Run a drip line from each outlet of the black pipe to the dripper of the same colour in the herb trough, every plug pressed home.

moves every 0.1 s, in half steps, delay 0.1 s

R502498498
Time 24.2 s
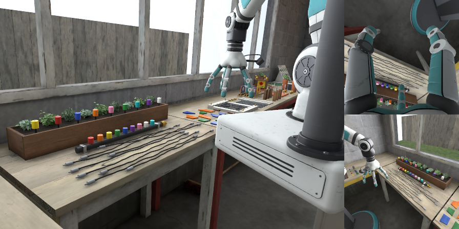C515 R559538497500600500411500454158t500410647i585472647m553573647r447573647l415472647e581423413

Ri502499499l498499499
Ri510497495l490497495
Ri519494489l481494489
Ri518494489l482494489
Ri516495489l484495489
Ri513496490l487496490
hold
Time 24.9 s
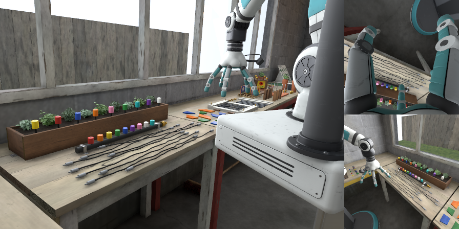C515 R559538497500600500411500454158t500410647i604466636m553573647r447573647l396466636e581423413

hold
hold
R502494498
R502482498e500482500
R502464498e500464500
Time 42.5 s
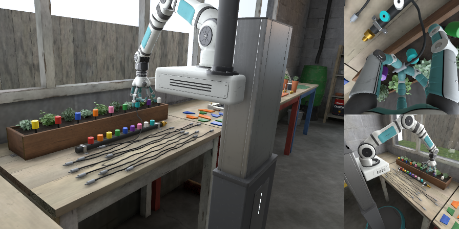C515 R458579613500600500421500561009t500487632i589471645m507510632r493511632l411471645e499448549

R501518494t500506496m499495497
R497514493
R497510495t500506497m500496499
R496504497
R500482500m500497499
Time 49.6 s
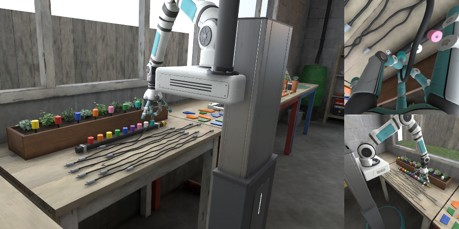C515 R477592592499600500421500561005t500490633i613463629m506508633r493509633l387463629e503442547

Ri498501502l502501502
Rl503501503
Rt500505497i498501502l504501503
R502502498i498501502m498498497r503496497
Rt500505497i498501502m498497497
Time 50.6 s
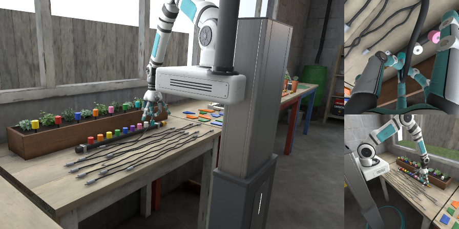C515 R477594592499600500421500561003t500491632i607465634m505507632r494509632l396466636e503443548

R505518497t500508495i495502504m496494496r505493495l502501501
hold
Rt500509494i496501503m495493495r506492495
Ri497501502l503501502
Rt500510493m495493494r506491494l503501502
R505516497i498501501
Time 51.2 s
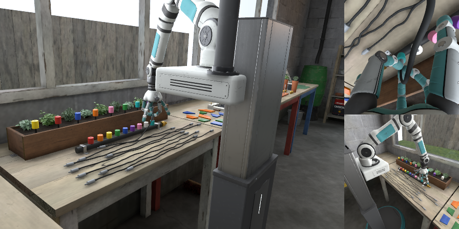C515 R476594592499600500421499561003t500491631i601467639m505507631r494509632l399467638e503443548

R502510498t500506496i502499498m497496496r504495496l498499499
R502502500t500497499i509497494m502503499r499501499l493498495
R502500500t500491501i511496492m505507501r496506501l490497493
R500498498t500490502i509497493m506508502r495507502l491497493
R497486495t500491502i506498495r495507502l493498494
R492470490t500497501m502503501r498503501
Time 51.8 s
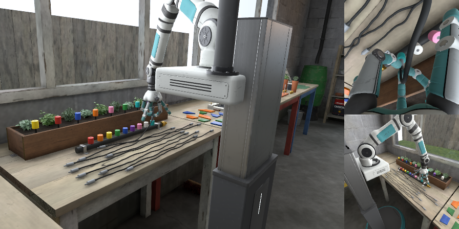C515 R476594592500600500421500561015t500484632i610464632m509512631r491513632l390465632e503443548

R488452490
R486438487t500501500
R485424483r500499500
R483420472
R469438448
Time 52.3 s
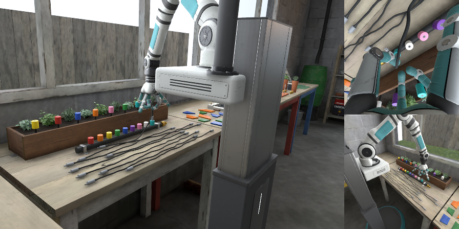C515 R473581589499600500421500561022t500481633i613463629m511515632r489516633l387464629e504434540

R457464423
R452486408
R452496408
R452502408
R452502406
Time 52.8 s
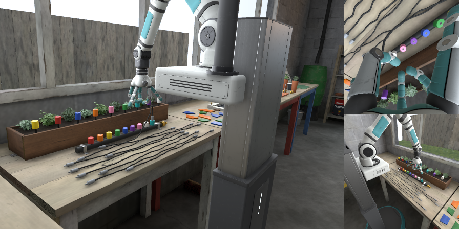C515 R462572569500600500421500561021t500481633i613463629m511515632r489515633l387464629e500425527

R452502406
R452500406
R452500408
R454500408
R454502408
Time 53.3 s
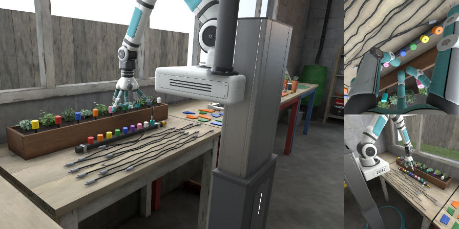C515 R448573544500600500421500561021t500481633i613463629m511515632r489515633l387464629e492423515

R454502408
R452502408
R452500408
R454500408
R454500408
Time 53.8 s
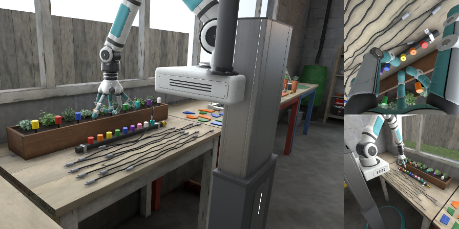C515 R435573519500600500421500561021t500481633i613463629m511515632r489515633l387464629e485423502

R454504408
R455512411
R459534421
R465558435
R478574455
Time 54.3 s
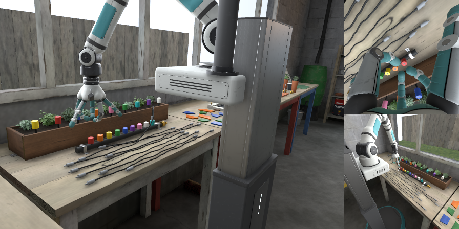C515 R422577495500600500421500561021t500481633i613463629m511515632r489515633l387464629e477428489

R487578471
R495570483
R496558489
R497544491
R499530494
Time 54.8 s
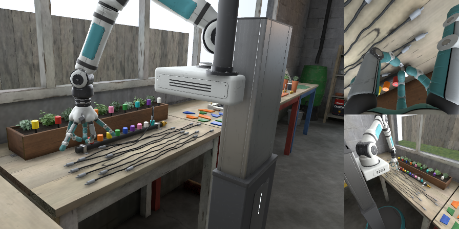C515 R418596487500600500421500561021t500481633i613463629m511515632r489515633l387464629e465443485

R503514496
hold
hold
R502498500
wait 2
R504498503
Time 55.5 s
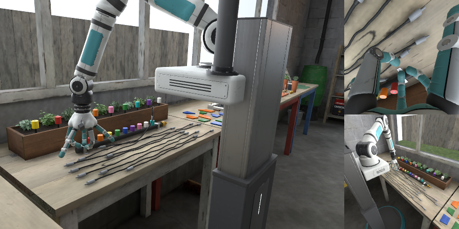C515 R417601486500600500421500561021t500481633i613463629m511515632r489515633l387464629e463447485

hold
hold
hold
R491504494500496500500
R478512486500494500500
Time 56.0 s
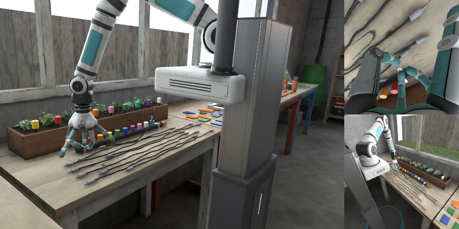C515 R417601487500600500421500561021t500481633i613463629m511515632r489515633l387464629e463447485

R467522480500492500500
R460526476500492500500
R458526476500492500500
R464526477500494500500
R477526484500494500500
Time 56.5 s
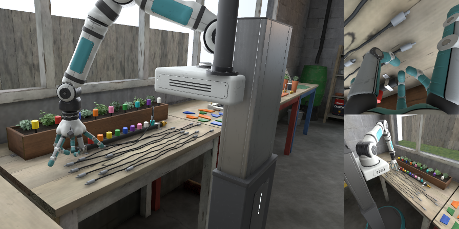C515 R407608481500600500417500555021t500481633i613463629m511515632r489515633l387464629e459455482

R487526492
R494524497
R500518498
R512510500
R520504500
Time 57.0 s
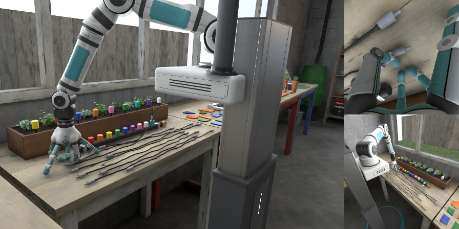C515 R404614479501600500416501553020t500483631i613463629m511515632r489515633l387464629e456463480

R529502499
R535500500t500498502
R536500503
R535498508t500498502
R529498518
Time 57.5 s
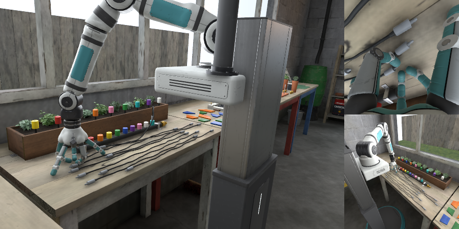C515 R411614479501600500416501554020t500482632i613463629m511515632r489515632l387464629e457460480

R524498525
R518498522
R513496517
R508498510
hold
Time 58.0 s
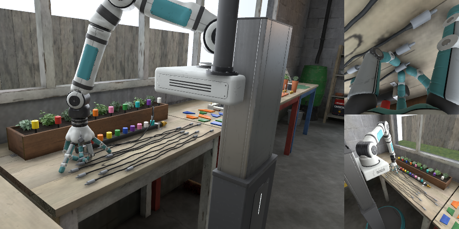C515 R416614484501600500416501554021t500481633i613463629m511515632r489515633l387464629e458458483

hold
Rt500500499
Rt500502499m499499500r501499500
Rt500506499m497496500r503496500
Rt500505500
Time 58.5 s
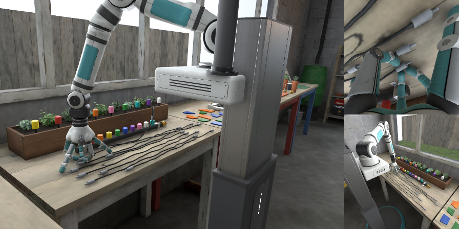C515 R416614484501600500416501554020t500482633i613463629m510514632r489514633l387464629e458458484

Rt500505500m497496500r503496500
Rt500501500m497496500r503496500
Rt500503498i499500501m499498498r502498498l501500501
Rt500507496i497501503m497495496r504495496l505501504
Rt500510493i494502505m495493494r505493493l506502505
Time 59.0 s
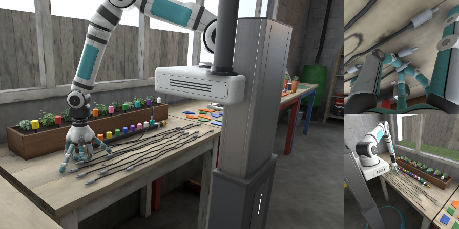C515 R416614484501600500416501554012t500485633i613463629m508511633r492511633l387464629e458458484

Rt500510493i493503506m495493494r505493494l506502505
Ri494502505l506502505
Ri494502505l506502505
Ri494502505l506502505
R504496501l506502505
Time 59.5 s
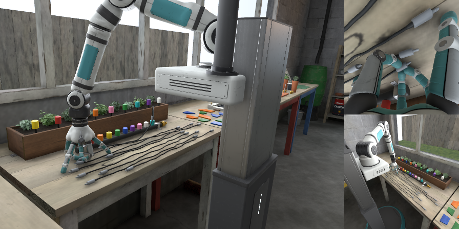C515 R416614484501600500415501553010t500487632i606465635m507511632r493511632l391465633e458458484

R506482503i494502505l506502505
R507466505
R512448514t500507494m496494495r504494495l506502504
R522432524t500506496m497495496r503495496l507502504
R530420536l507502504
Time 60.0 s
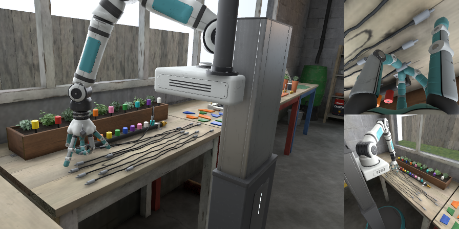C515 R417605486500600500416500554010t500487632i599468641m507511632r493511633l398468638e460452485

R535414545l507502504
R541416554t500507495l507502504
R548426562500502500500t500508494m496494495r504494495l507502503
R554440571r504493495l505501503
R559454578t500509493m496493494r505493494
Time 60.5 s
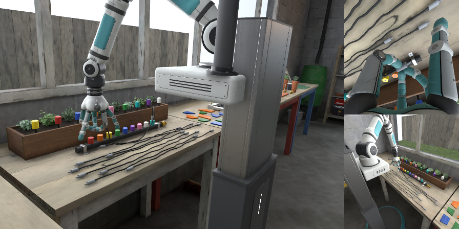C515 R427585500500600499416500554010t500487633i598468641m507511632r493511632l409471644e473433492

R562470582502502498500
R564480583
R566484585500502498500
R566486585500504500500
R566488585
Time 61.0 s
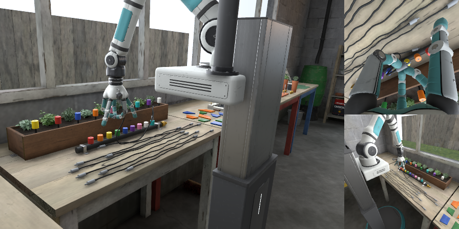C515 R444578522500600500417500556009t500487632i598468641m507510632r493511632l410471645e485424504

R566486585
R565486587502502498500
R565486587
R566486585500502500500
R566486585500502500500
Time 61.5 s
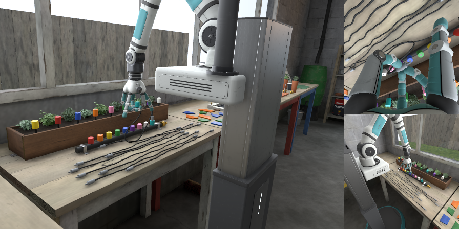C515 R461575546500600500418500557009t500487632i598468641m507510632r493511632l410471645e495421516

R565488587
R561488588502502498500
R548488592502504498500
R527486596
R493488596
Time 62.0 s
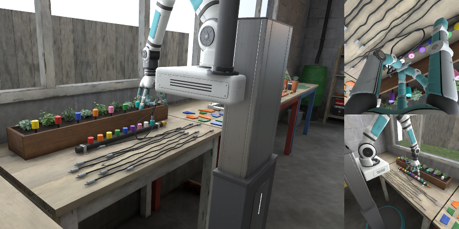C515 R475572570500600500419500559009t500487632i598468641m507510632r493511632l410471645e506421527

R459492590500502500500
R435496578
R423496567502502500500
R422498559502502500500
R429504554m495494495r503493494
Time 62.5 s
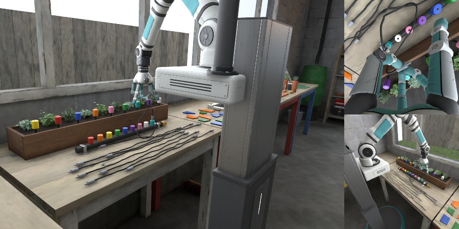C515 R461570592500600500420501560009t500487632i598468641m507510632r493511632l410471645e502431536

R443514545
R457522533
R476526518
R491524506
R500514500
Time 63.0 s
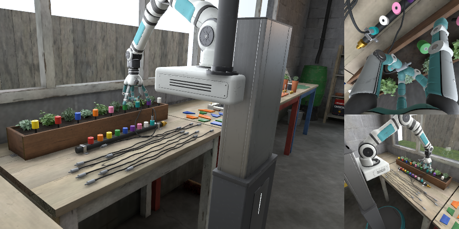C515 R449576601501600499420501560009t500487632i598468641m506511632r493510632l410471645e495443542

hold
hold
hold
hold
Rm497493495
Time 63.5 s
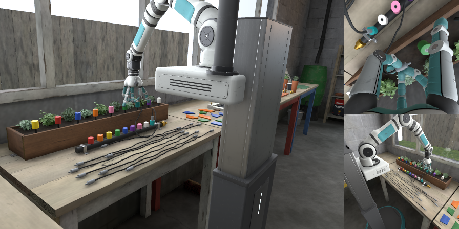C515 R449577601500600500420500560009t500487632i598468641m506511632r493510632l410471645e494444542

hold
hold
R500506498
R501514496500502500500
R503520496
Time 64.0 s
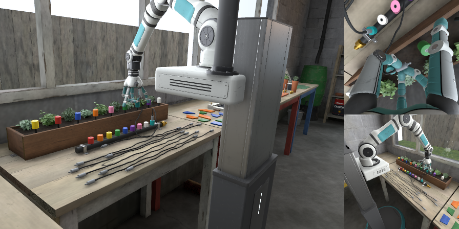C515 R448578600500600500420500560009t500487632i598468641m506511632r493510632l410471645e494444542

R504518501t500508494m498493496r504494495
R506518501
R506516503
R505514505t500506497
R505510505
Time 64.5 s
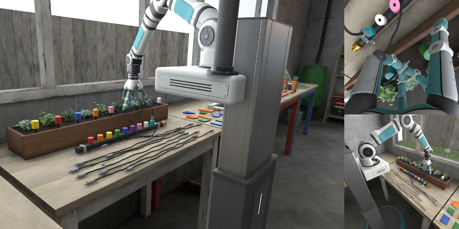C515 R449582601500600500421500561009t500488631i598468641m506511632r493511632l410471645e493447544

R504500503
R502488500
R501476496507496497500
R501468494516492493500
R499462492523490488500
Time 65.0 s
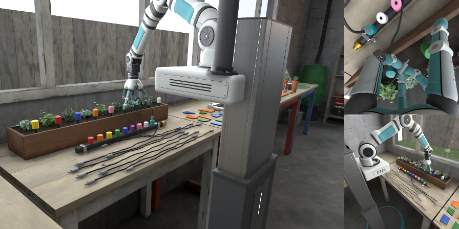C515 R449580601502600503420500560009t500488631i598468641m507511632r493511633l410471645e493446543

R501458492527488487500
R503460496529486485500
R508464503529486485500
R512472512529486485500
R515482519529486485500
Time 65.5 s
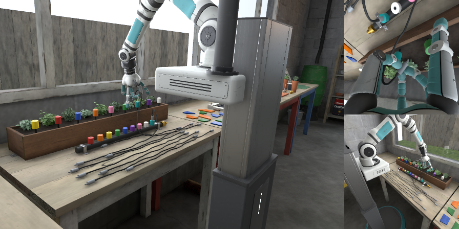C515 R450570602512595529413496549009t500488631i598468641m507511632r493511633l410471645e491437534

R514492521530486483500
R513498519530486483500
R513502517529486485500
R512504514529486485500
R508502512527488487500
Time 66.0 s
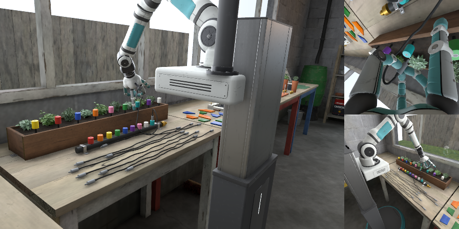C515 R453569607520582554407498537009t500488631i598468641m507511632r493511633l410471645e488437531

R506500509522490490500
R505498507516492493500
R504500503t500507496m497494495
hold
hold
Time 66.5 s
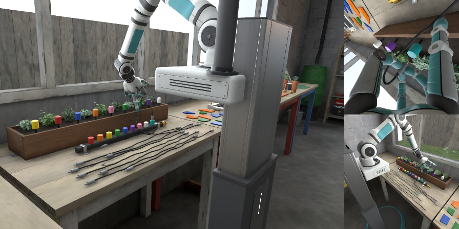C515 R454569609521572567405500530009t500488631i598468641m507511632r493511633l410471645e485440530

hold
R506504501499500504500
R506508501499502508500
R508512501498502510500
R506512501498500510500
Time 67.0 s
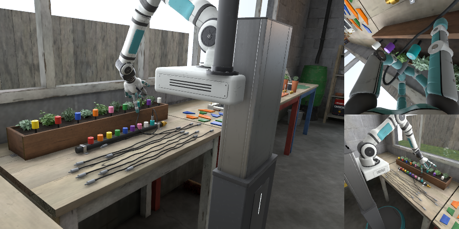C515 R454571610519573566405497531009t500488631i598468641m507511632r493511633l410471645e485440531

R504510501
R502508500
R502508500500500502500
R502508500
R502504498
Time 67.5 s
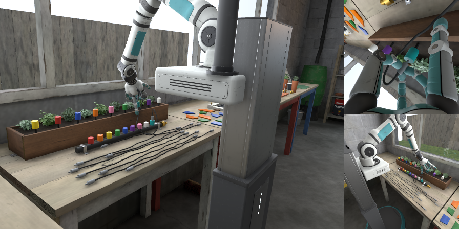C515 R455574610516574565405493531009t500488631i598468641m507511632r493511633l410471645e486441532

R501502494498500500500
R501502492
R501502492
hold
hold
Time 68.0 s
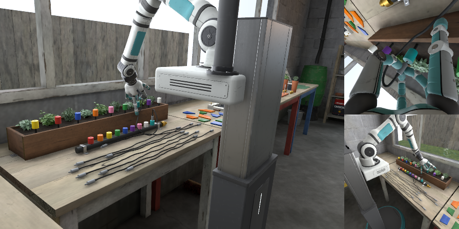C515 R454574609516574565405493531009t500488631i598468641m506512632r493510632l410471645e485441532

hold
R501504496t500507495m497492495
R501506496r505493495
R501508496
R501510496
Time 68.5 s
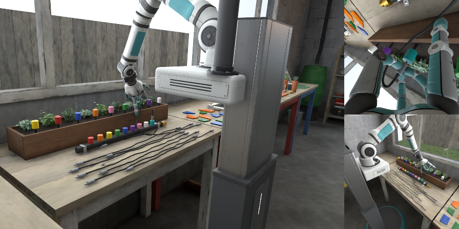C515 R454574609516574565405493531009t500488631i598468641m506512632r493510632l410471645e485441532

hold
hold
hold
hold
R504502499487506506500t500506496i503499498r504494495l498499499
R506498501474512511500t500502498i507498494m500496497r502498497l489497494
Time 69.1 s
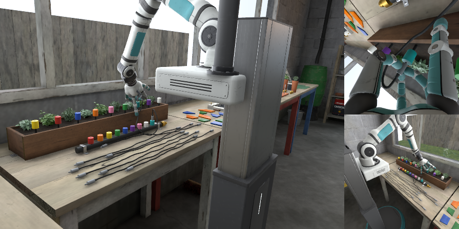C515 R454575609516575564405494532009t500488631i598468641m505512632r493510632l410471645e485442532

R504494501469514513500t500498501i513496490m503500500r499502500l483495489
R504490499469512513500t500496501m504501500r498503500l484495490
R502486498469512515500t500496502i510497491m504500500r498503501l488496491
R502486500469514515500t500497501i507498494m503500500l490497492
R502486500469514513500i504499496
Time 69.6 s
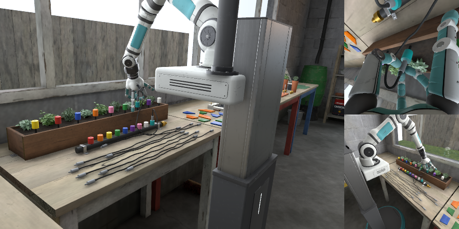C515 R454574608513591539411493545015t500484632i608465633m509513633r491512632l392465634e491439535

R502488498469514513500m500501500
R500488498469514513500t500501500i503499497m499500500
R502488498469514515500t500501500i502499498
R502488498469512515500
R502490498471512513500i504498496
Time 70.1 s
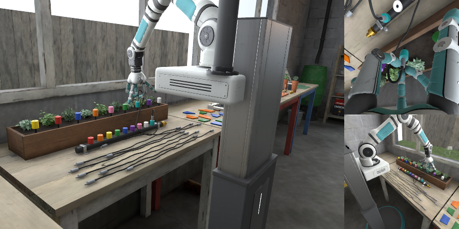C515 R454571607504599511418497557016t500484633i610465632m509513633r490513633l387464629e496439540

R500492498480508509500
R500496498
hold
Ri501500499
hold
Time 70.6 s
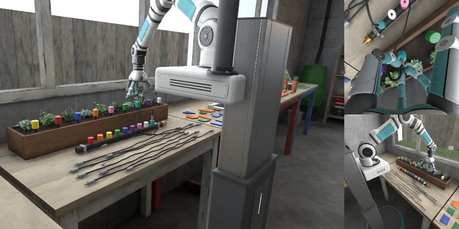C515 R454570607500600499421500561016t500484633i612463630m509513633r490513633l387464629e499441543

hold
Rt500504500m498497500r502497500
Rt500505500m497496500r503496500
R504500499t500505500m497496500r503496500
Rt500505500m497496500r503496500
R502500498t500505500m497495500r504496500
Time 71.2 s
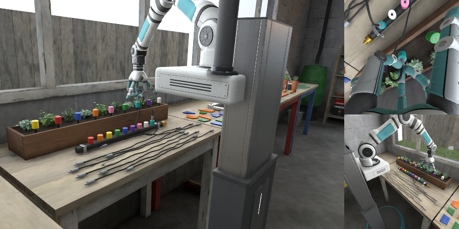C515 R454570607500600499421500561007t500489633i611464631m507510633r493509633l387464629e499441543

R500502498t500501500m500500499r504495500
R500508498t500504497m497496497r503497497
R503516496t500505496i500500499m496496496r503496496l502500501
R505522495t500506496i499500500l502500502
R505524493i499500501m497496497r503496497l503501503
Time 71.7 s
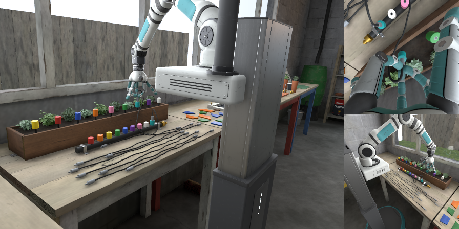C515 R454571607500600500421500561003t500491633i610464632m506508632r494507633l388464630e498441543

R505518495t500506497m496495497l505502504
R505518495t500507497i501500499r504495497l503501503
hold
Rt500508496i499501501m495494496r504494496l503501502
Rt500508495i497501502m495493495r505494495l501500501
hold
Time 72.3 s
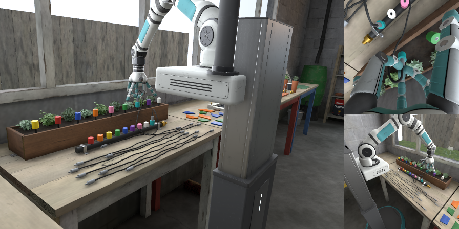C515 R454571606499600500421499561003t500491632i608465633m506509632r494508632l393465635e498442544

Rt500508494i497501502r505493495l501500501
R505510497t500504496i501500499m497496496r503496496l501500500
R502502498t500496499i505498496m501502499r498502499l497499497
R502500498t500491500i507497494m504506500r495507500l493498494
R502496498t500490501i506498495m505507501r494508501l491497492
R497484493t500492502m505506502
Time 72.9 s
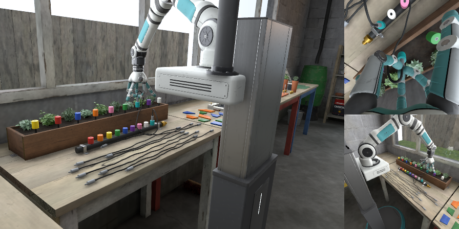C515 R454572607500600499421500561007t500488631i609465633m507510631r493509631l394465635e498442544

R492470490t500497501r498503501l497499497
R488452490500508500500i501500499m501501500l499500499
R486438487500514500500
R483434469500520500500
R481440446500520500500
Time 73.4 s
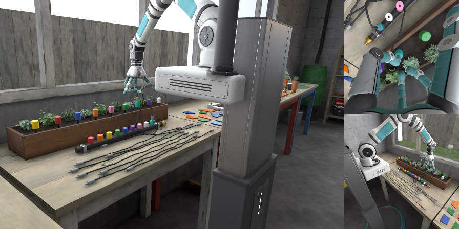C515 R451563605500600499424500565022t500481633i612464630m511515632r489515633l387463629e499437540

R479468423500514500500
R476496406
R476512398
R476516396
R478516396
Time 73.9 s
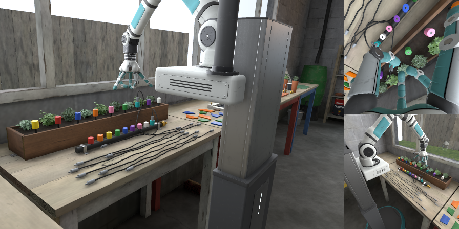C515 R445556584500600500431500573022t500481633i613464629m511515632r489515633l387463629e498427528

R478516398
R476516398
R476516398
R478514398
R480516399
